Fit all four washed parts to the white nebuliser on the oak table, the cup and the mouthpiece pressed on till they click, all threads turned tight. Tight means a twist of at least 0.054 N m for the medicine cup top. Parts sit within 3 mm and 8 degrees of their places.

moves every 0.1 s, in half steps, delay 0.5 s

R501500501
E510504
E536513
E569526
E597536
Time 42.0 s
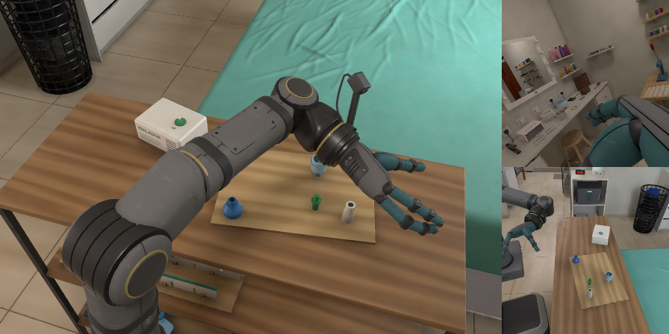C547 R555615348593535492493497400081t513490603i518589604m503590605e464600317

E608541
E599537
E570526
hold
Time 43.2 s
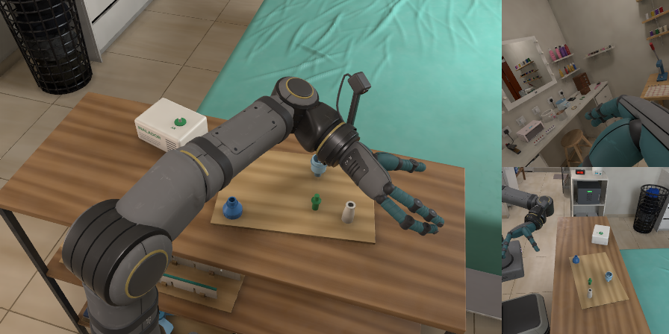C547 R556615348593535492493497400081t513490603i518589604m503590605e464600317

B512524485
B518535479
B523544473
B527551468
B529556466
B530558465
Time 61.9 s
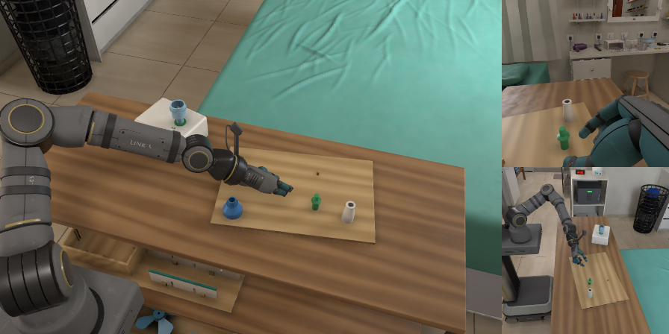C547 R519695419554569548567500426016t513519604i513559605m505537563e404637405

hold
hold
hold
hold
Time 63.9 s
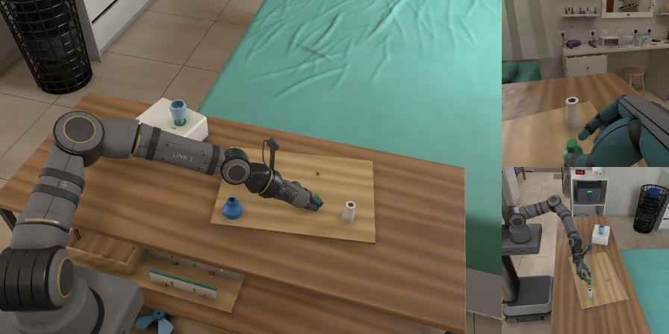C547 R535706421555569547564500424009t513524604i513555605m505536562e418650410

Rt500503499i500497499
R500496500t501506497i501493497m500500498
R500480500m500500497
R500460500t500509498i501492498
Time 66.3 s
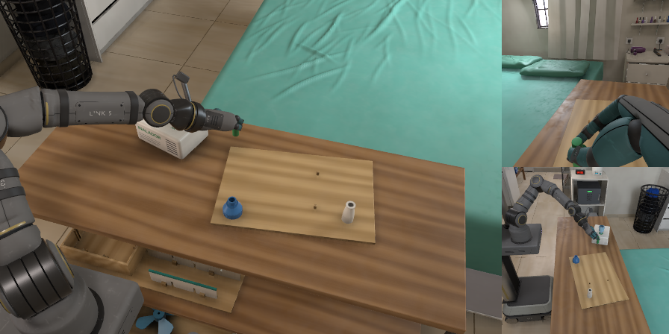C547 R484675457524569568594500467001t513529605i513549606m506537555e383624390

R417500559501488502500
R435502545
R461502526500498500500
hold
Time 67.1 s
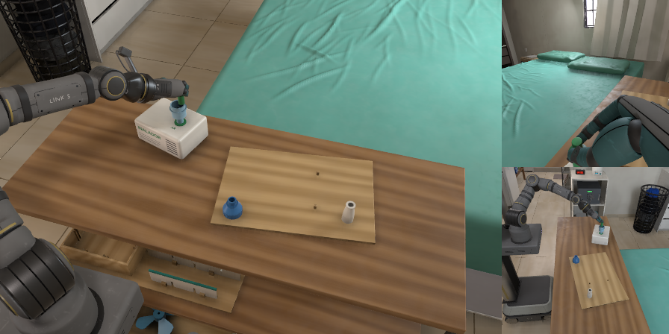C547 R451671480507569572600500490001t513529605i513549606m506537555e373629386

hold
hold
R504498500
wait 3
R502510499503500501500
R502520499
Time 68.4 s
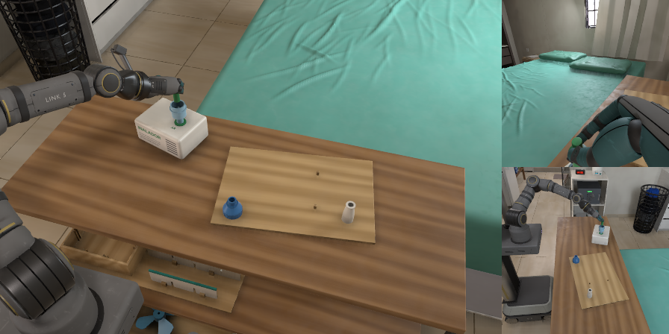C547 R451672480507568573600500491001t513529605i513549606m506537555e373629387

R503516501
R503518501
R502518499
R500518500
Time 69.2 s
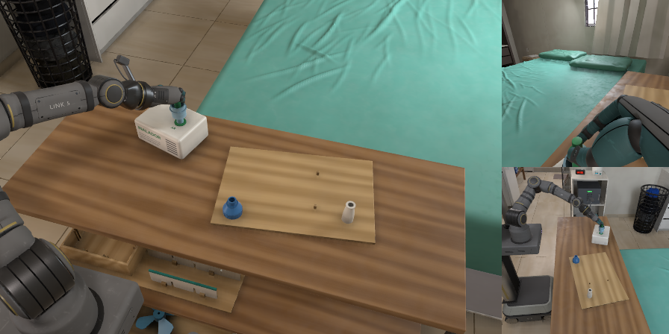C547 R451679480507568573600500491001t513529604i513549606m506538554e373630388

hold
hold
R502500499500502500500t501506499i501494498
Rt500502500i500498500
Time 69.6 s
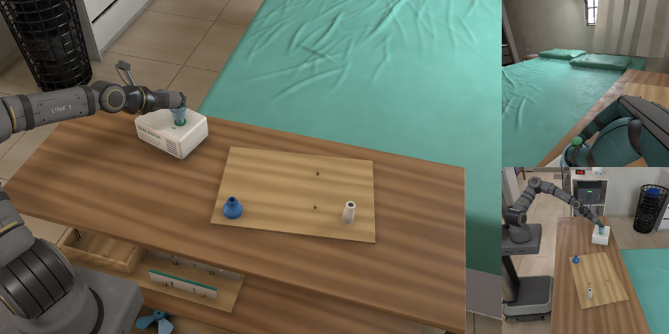C547 R451682480507568573600500491001t513529604i513549606m506538554e373631389

Rt500499500i500501500
R501500502500498500500i500501500
Rt500498499i500502499
R501496497t500498500i499503500
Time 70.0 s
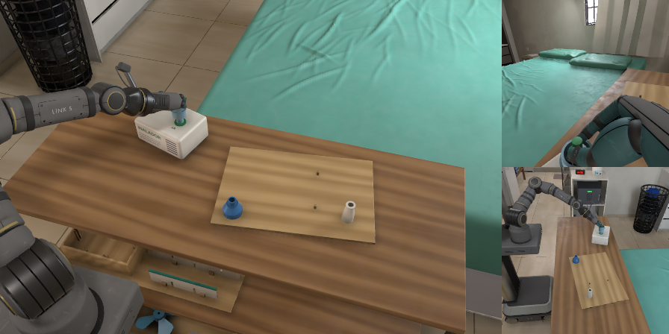C547 R451682480507568573600500491001t513529604i513549606m506538554e373632389

R501482484t500494500i499507500m500500501
R500464464t500492500i500509500m500499504
R506446439498500501500i500506500m500500504
R516438419494498501500m500499505
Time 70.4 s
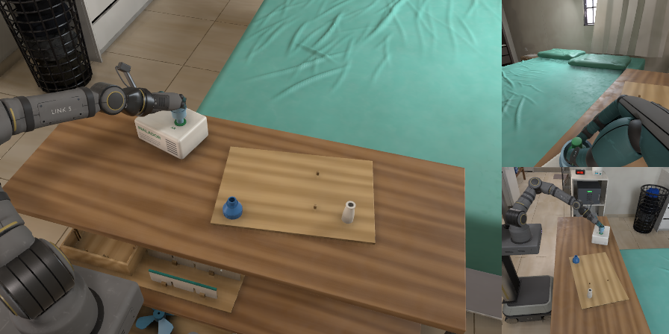C547 R451682480507568573600500490004t513528605i513551606m506538554e373632389

R534452407482496500500i500501500m500500504
R553476405470494499500t500499500m500500502
R562504409462492499500t500493500i500506499m500500502
R565522414458490501500t500488500i500512500
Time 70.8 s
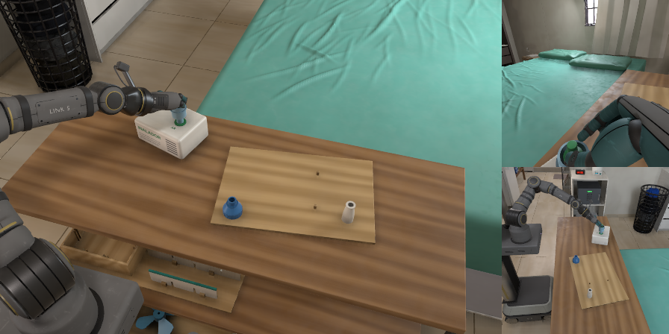C547 R450678477507568573600500491013t513522605i513558606m506537556e372627384

R560540419458490501500t500484500i500515500m500500502
R558552422457490499500
R555560426457492499500t500493500
R554562429457492499500
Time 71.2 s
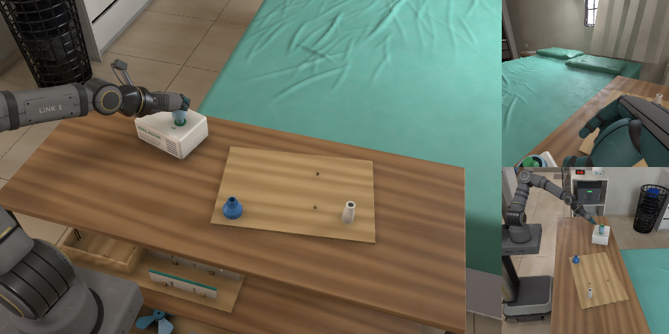C547 R457671460505576565600499494017t513519604i513560606m506537560e377616374

R556560428457490499500
R557558425458490501500
R559554422458490501500
R559548422462492499500
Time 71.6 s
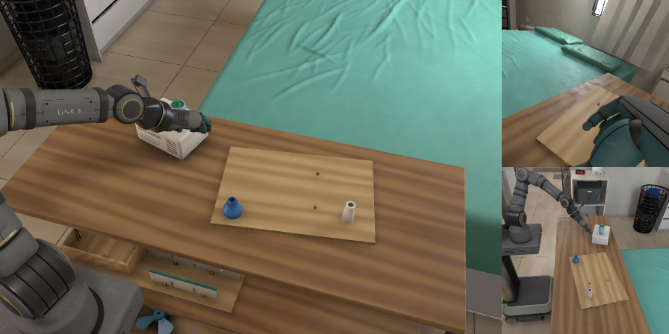C547 R467679445502590543600498501039t513504605i513575606m506537562e385611375

R555538426470494499500
R547530437482496500500
R529518459491498500500
hold
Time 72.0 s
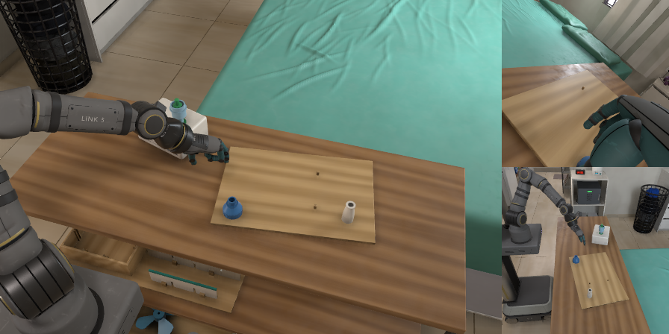C547 R477690430500598518600499507041t513502605i513575606m506537562e393611379

R503500496
hold
hold
hold
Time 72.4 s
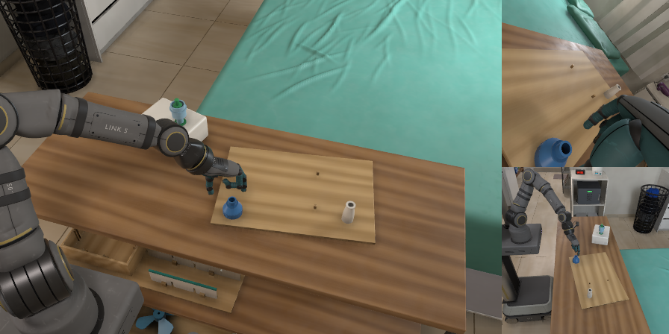C547 R486697417500600501599500511041t513502605i513576606m506537562e400611382

hold
hold
hold
R500500500
hold
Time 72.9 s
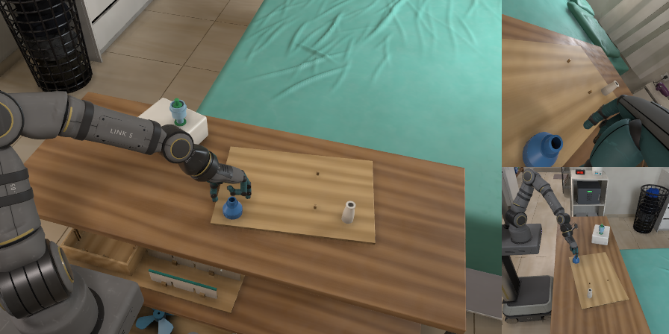C547 R487698416500600500599500511041t513502605i513576606m506537562e400611382

hold
Ri500501500
Rt500497500i502505500m499500510
Rt500493500i504508500m498512529
Rt500489499i505509500m499531540
Rt500490499i505509499m500549532
Ri504506499m501538515
Rm501524502
Rm501512499
Rm501507500
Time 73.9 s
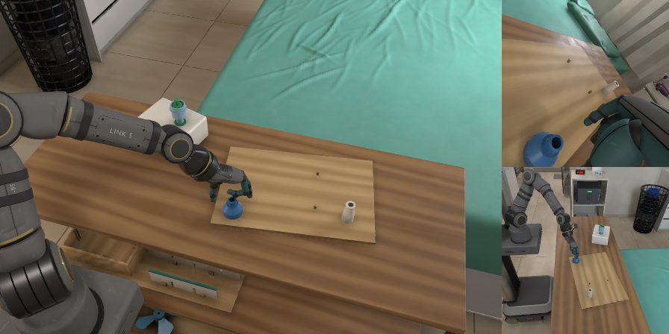C547 R487698416500600500599500511056t513496604i516584606m504546590e400611382

hold
Rm500501500
hold
R501502502t500507501i500495501m500498500
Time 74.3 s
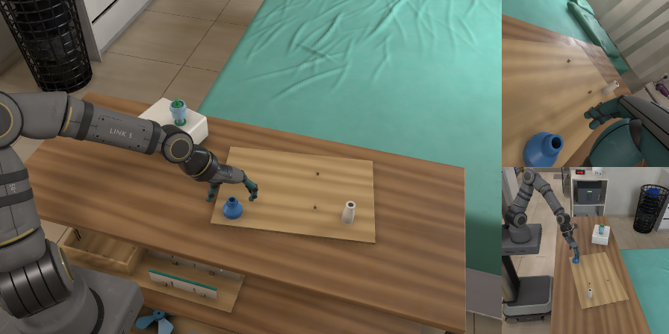C547 R487698416500600500599500511081t513490603i520589604m505586605e400611382

R500516513t500512501i500489501m500492500
R498536523t500514501i500486501m500488500
R498556523t500506500i500495500m500488500
R500568513t500505500i500496500m500495500
R500564504t500506500i500496500m500495500
R501552502t500507500m500495500
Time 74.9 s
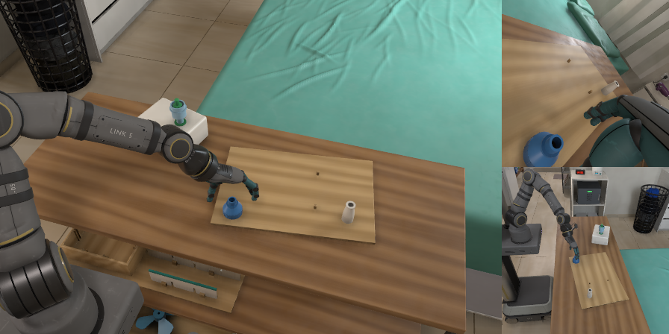C547 R487699416500600500599500511078t513495604i520584605m505587605e400611382

R500532500t500506500i500496500
Rt500505500i500495500m500495500
Rt500504500m500495500
Rt500504500i500495500m500495500
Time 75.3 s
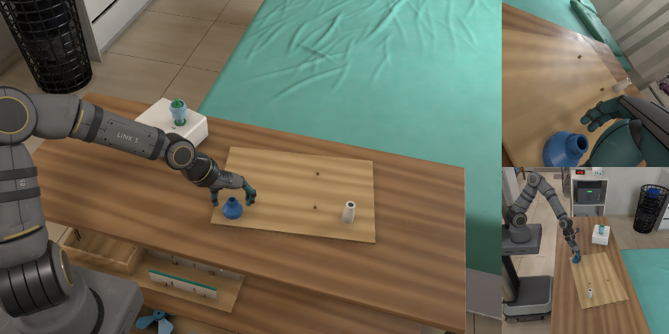C547 R486709419500600500599500511059t513505604i520575605m505577605e403616389

Rt500504500i500495500m500495500
Ri500495500m500495500
Rt500499500i500501500m500495500
Rt500503500i500499500m500499500
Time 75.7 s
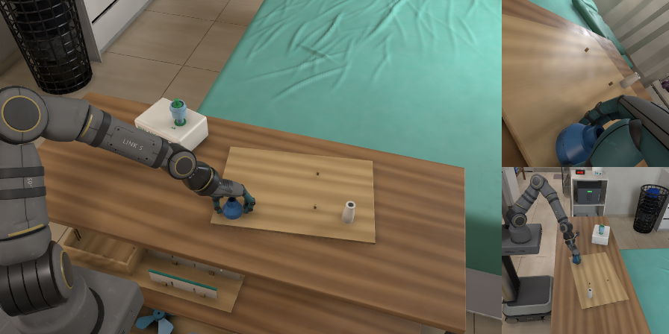C547 R486714419500600500599500511046t513511604i520570605m505570605e404617391

Rt500508499i500497499m500498499
R501496502
R501482502t500508499i500496500m500497499
R501460502m500496499
R499432503500494500500
R496410506500486500500
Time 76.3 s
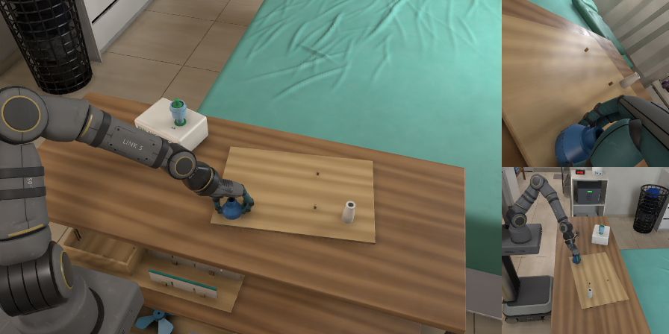C547 R486714419500600500599500511042t513512605i520567606m505566606e404617391

R493414512500474500500
R489430519500464500500
R486448527500458500500
R484460530500458500500
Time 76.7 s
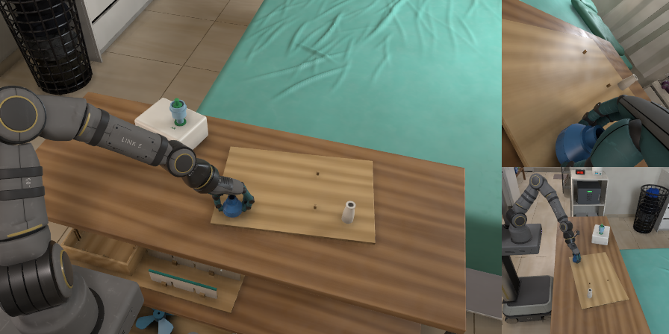C547 R486709420500600500599500511040t513513604i520566606m505566605e402615388

R481468534498458501500
R480474537498458501500
R479478539501456502500
R479482539501456502500
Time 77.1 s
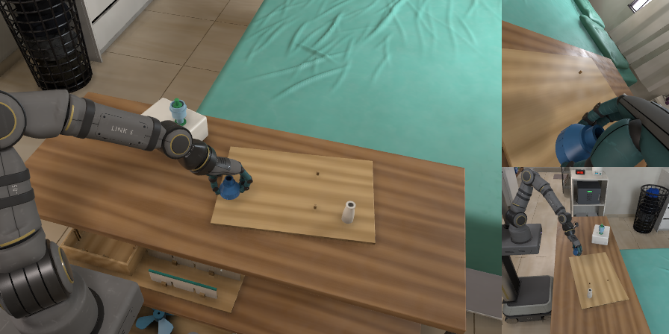C547 R485695422500600500596500528040t513513604i520566606m505566605e403607376

R479482539500456500500
R477482540500458500500
R476484541500458500500
R476484541503458501500
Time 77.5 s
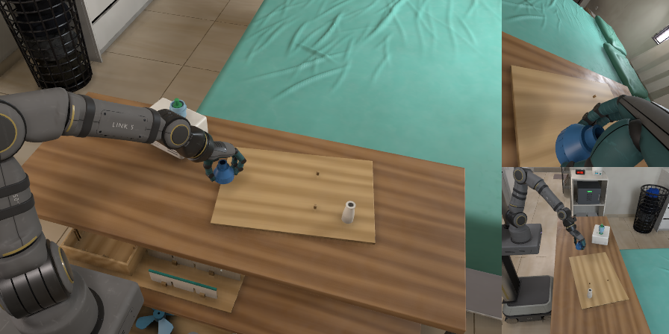C547 R481689428500600499585500552040t513513604i520566606m505566605e409603368

R476484541503456501500
R478482542503456501500
R477484540500456500500
R477484540500456500500t502507499i499496499
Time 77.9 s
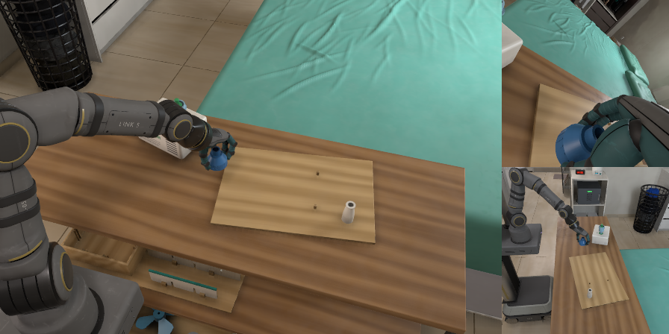C547 R477686435500600499568500573040t513513604i520566606m505566605e414602365

R477486540500456500500
R477484540501458502500
R477484540501458502500
R476484541500458500500
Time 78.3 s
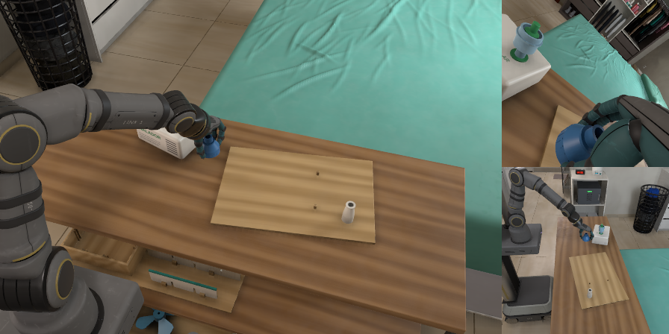C547 R473683443500600500546500589040t513513604i520566606m505566605e416603366

R476486541500456500500
R477486540500456500500t499507499
R477486540501458502500
R477486540501458502500
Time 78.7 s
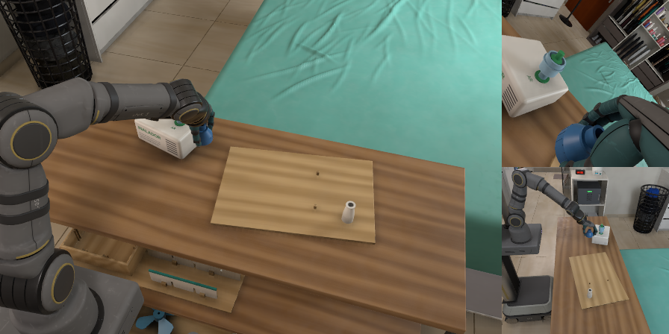C547 R469680450500600500521500598040t514513604i520566605m505566605e419605370

R478486542500458500500
R478488542500456500500
R477490543500458500500
R477492543500458500500
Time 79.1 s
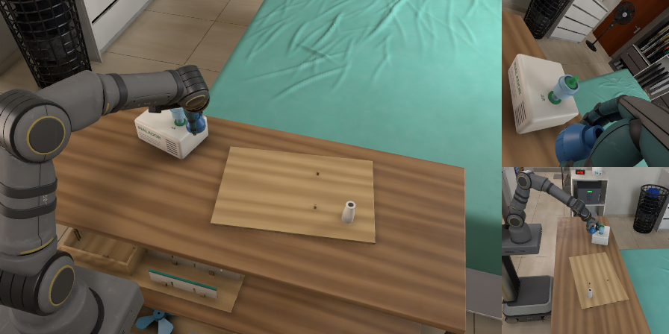C547 R464678457500600500493500600040t514513604i520566605m505566605e422607375

R471494550501458502500
R467496559501460502500
R462498563501470502500
R464502562500482500500
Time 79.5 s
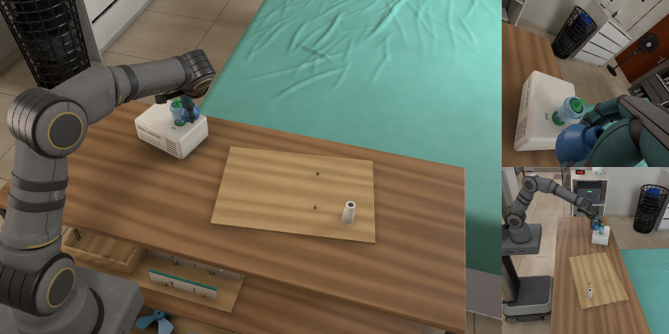C547 R460675465500600500467500594040t513513604i520566605m505566605e426612382

R475502544
R488502521
hold
hold
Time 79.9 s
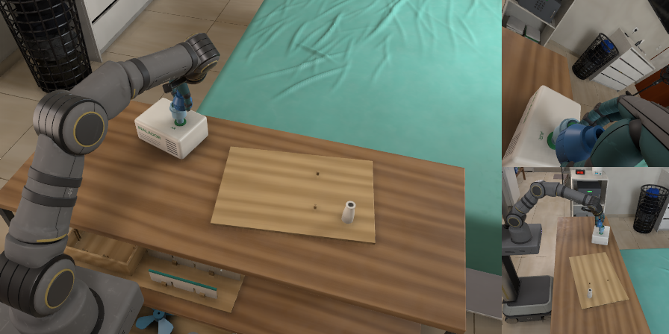C547 R455674475500600500444500583040t513513604i520566605m505566605e430621391

R504510498
R505520497
R504528500
R503526501
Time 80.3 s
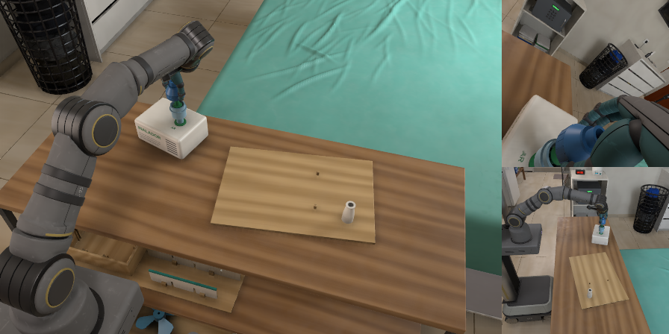C547 R450675482500600499440501580040t513513604i520566605m505566605e430626395

R502520499
R502514499
R502508499
R500508500
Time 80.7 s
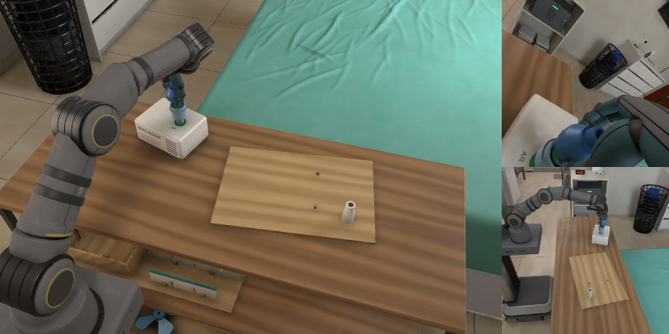C547 R451677481500600500440500580040t513513604i520566605m505566605e430626395

R500508500
R500508500
R500506500
R502506499500504500500
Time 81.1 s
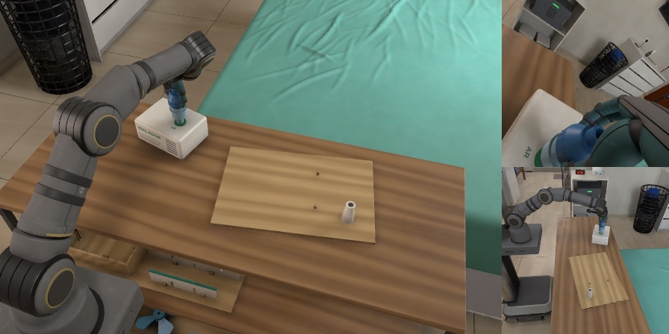C547 R451681481500600500440500580040t513513604i520566605m505566605e430627395

R502504499500528500500
R502502499500560500500e454452476
R500502500500594500500
R500502500499616498500
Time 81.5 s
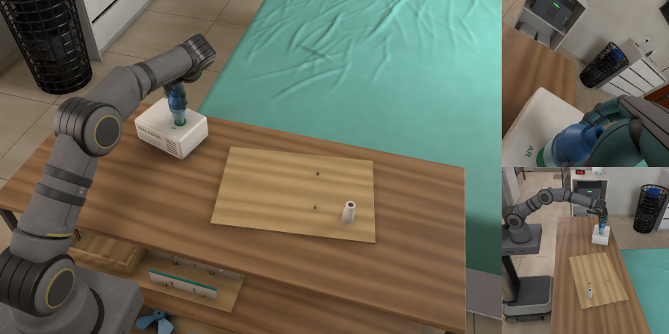C547 R451682482500600500440500580040t513513604i520566605m505566605e430627395

R502504499499628498500
R502504499499632498500
R502504499502634499500e369530524
R503502501501634497500
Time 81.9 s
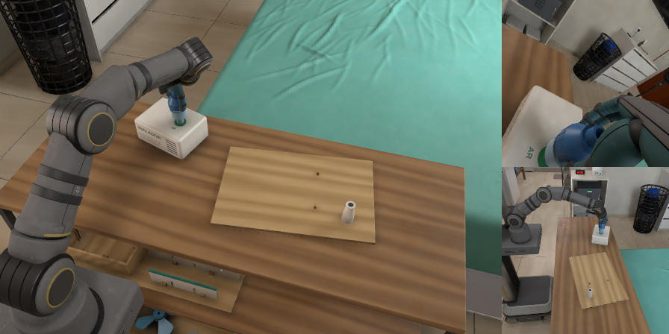C547 R451683481500600500459500591040t513513604i520566605m505566605e424620392

R501500502500634496500
R501498502500630496500
R501500502500618496500
R501500502498598496500
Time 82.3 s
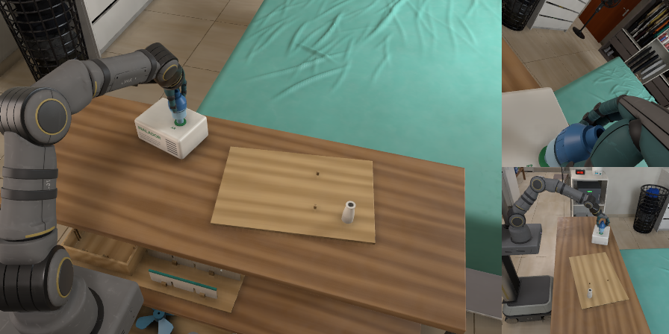C547 R451683481499600499536502593040t513513604i520566605m505566605e405617391

R502502499499562498500
R502502499
hold
hold
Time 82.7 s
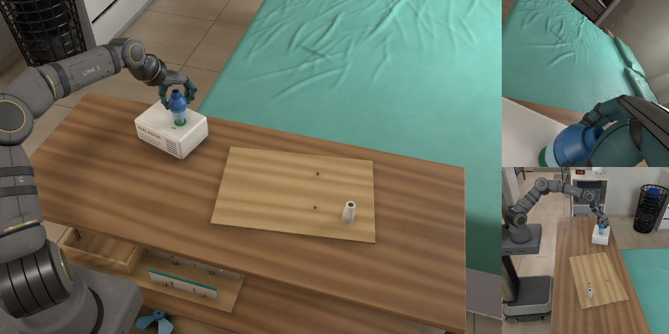C547 R451683481499600501593501537040t513512604i520565605m505565605e391634401

hold
hold
R500500500498502501500t502506500i500499500m500499500
R500500500498504501500t501502500
